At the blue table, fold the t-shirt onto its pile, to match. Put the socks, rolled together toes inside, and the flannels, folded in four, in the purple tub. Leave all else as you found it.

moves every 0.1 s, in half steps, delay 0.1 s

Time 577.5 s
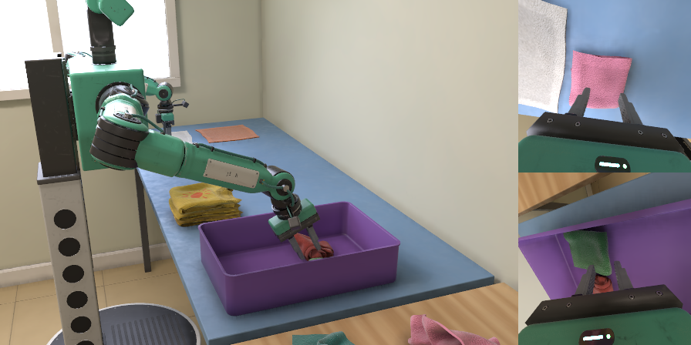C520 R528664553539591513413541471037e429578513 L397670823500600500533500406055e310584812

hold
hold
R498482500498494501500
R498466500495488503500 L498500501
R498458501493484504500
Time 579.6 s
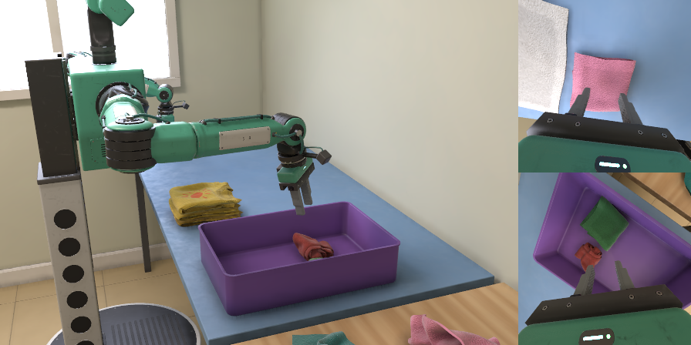C520 R525638567521597508461516409040e435581515 L397673824500600500533500406055e311584813

R488488559492464500500 L498502501
R487490563492466500500 L498502501
R487490565492464500500 L498502501
R484492566492464500500 L498502501
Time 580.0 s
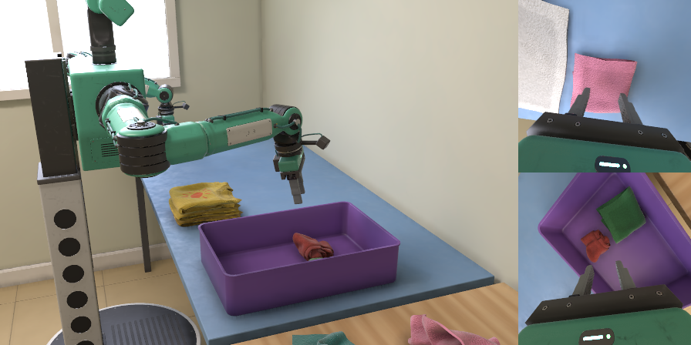C520 R523636580519598508487510401043e443585517 L397673825500600500533500406055e311584813

R486492569492464500500 L498504501
R486494567492464500500
R486496567492462498500 L500502502
R485498564494462499500 L500502502
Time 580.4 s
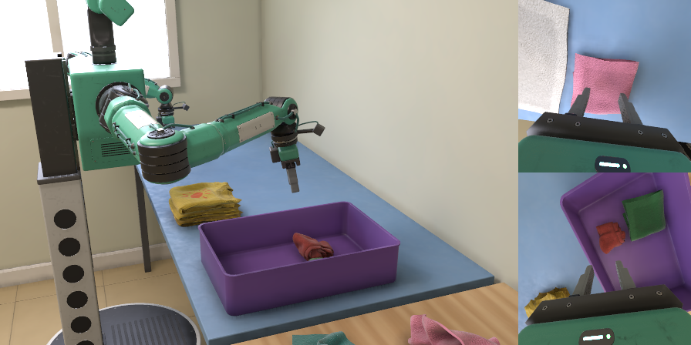C520 R520635595518598506515503401043e453590522 L397674825500600500533500406055e312584813

R485498562494464501500 L498502500
R486498560492464498500e548516530 L498502500
R486500558493462496500 L500502500
R486500558495464497500 L500502502
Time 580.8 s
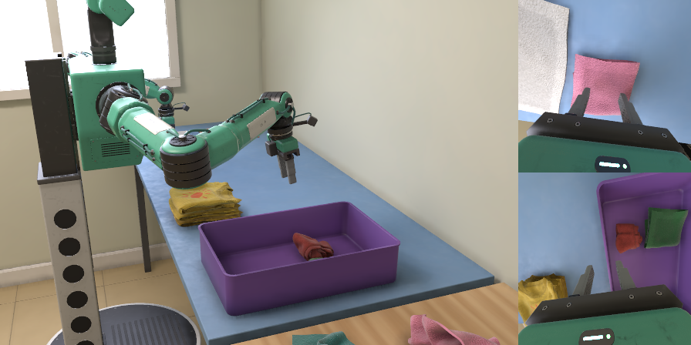C520 R517635609517598505542498409043e463594528 L397675825500600500533500406055e312585813

R484502558495464497500 L498502501
R486504558495464497500 L498502500
R486506558495466497500 L500502500
R484506558495468497500 L500502500
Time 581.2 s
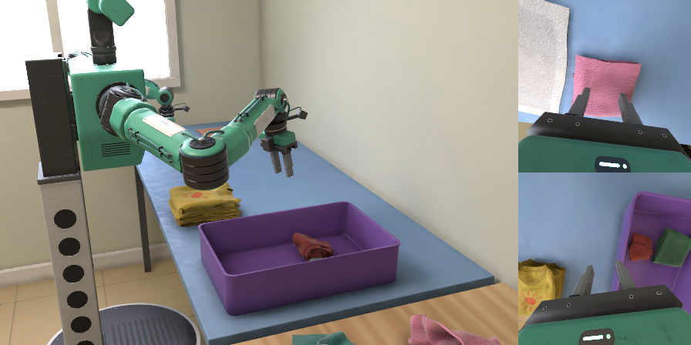C520 R515636622518598506565493425043e472598536 L397676826500600500533500406055e312585814

R485506556495468497500 L498502500
R485508554494468499500 L498502500
R487508554494468499500 L498502500
R487508554495470497500 L500502498
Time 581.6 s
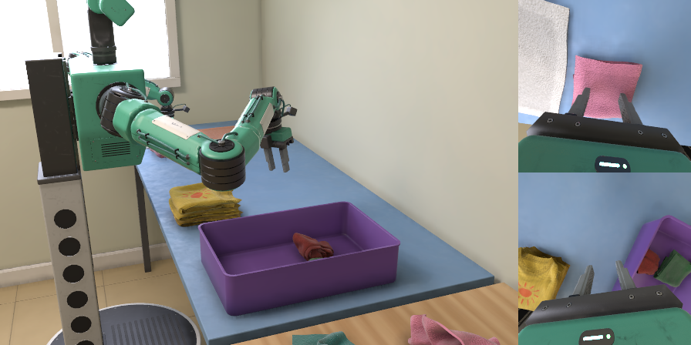C520 R512638635518598506582488443043e481602545 L397677826500600500533500406055e313585814

R485508552495472497500 L500502498
R486508550497472497500
R486510548497472497500e529506542 L498500500
R489510547497474497500 L498500500
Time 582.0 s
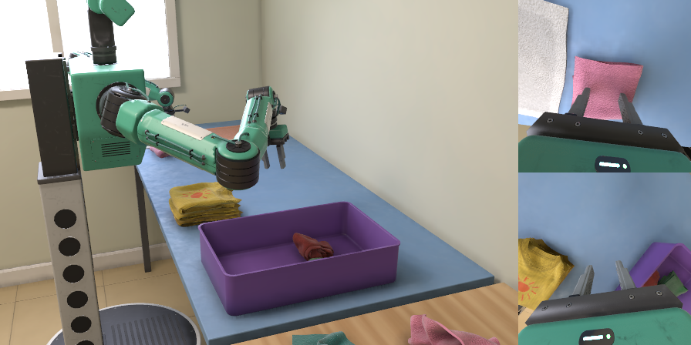C520 R509640646519598506592485463043e488605555 L398677826500600500533500406055e313585814

R489510545497476497497 L498502500
R488508542497476497497
R489508538496478499500 L499500498
R489508536496480499500
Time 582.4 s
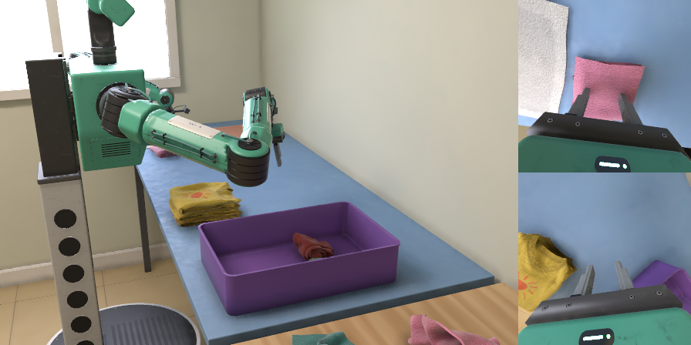C520 R507642656520598506597482481040e493606564 L397678827500600500533500406055e313585814

R490510535499482498500 L500500498
R490508533499482498500 L500500498
R492508527498484500500
R494504515
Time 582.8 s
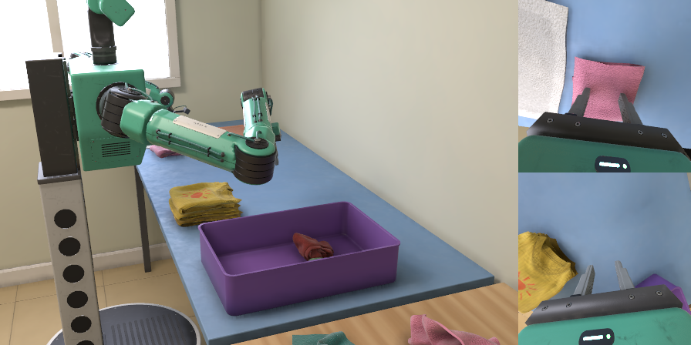C520 R505645664520598507598481496040e496608571 L398679826500600500533500406055e313585814

R497500503500498500500 L499498498
hold
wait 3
R499500496
hold
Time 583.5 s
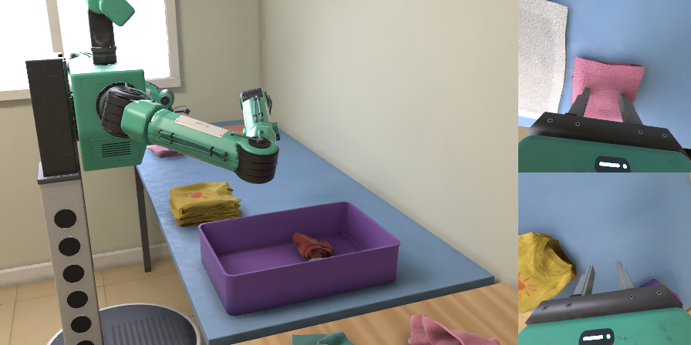C520 R505645666519598507598481498040e496608571 L398679826500600500533500406055e313585814

R499498496
hold
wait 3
L499500498
hold
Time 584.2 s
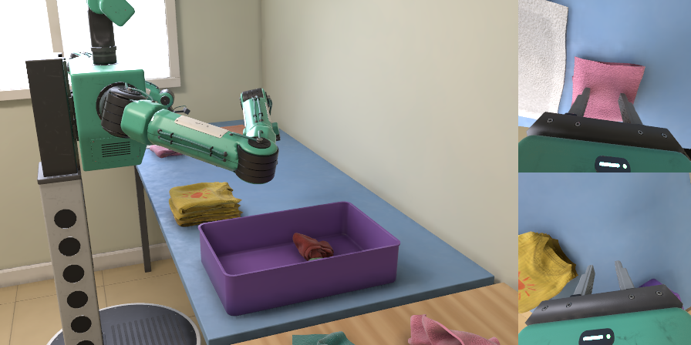C520 R505645665519598507598481498040e496608571 L398679826500600500533500406055e313585814

L499500498
L499500498
L498500500
L500500500
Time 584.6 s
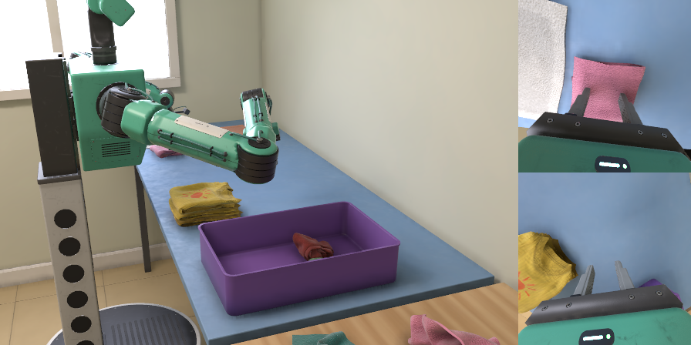C520 R505645665519598507598481498040e496608571 L397679826500600500533500406055e314585814

L500500498
L499500498
L499500496
L507500489
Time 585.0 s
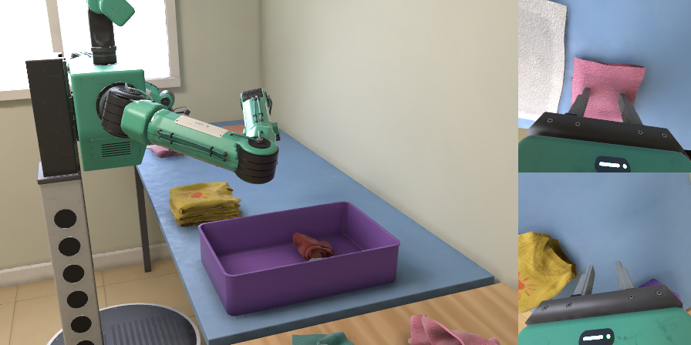C520 R505645665519598507598481498040e496608571 L398680826500600500533500406055e314585815

L517500481
L523500475
L525500471
L527500472
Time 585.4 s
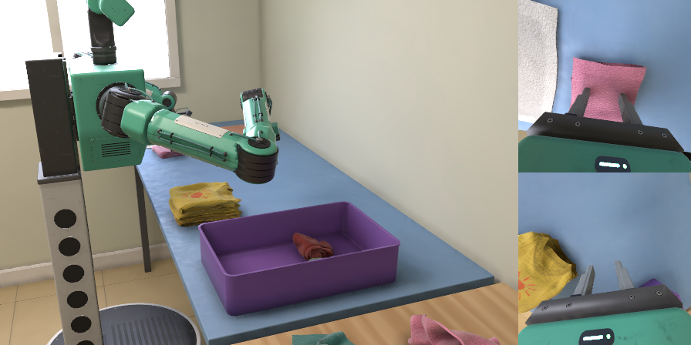C520 R505645665519598507598481498040e496608571 L401680822500600500533500406055e318585817

L530500470
L531500466
L533500465
L537500464
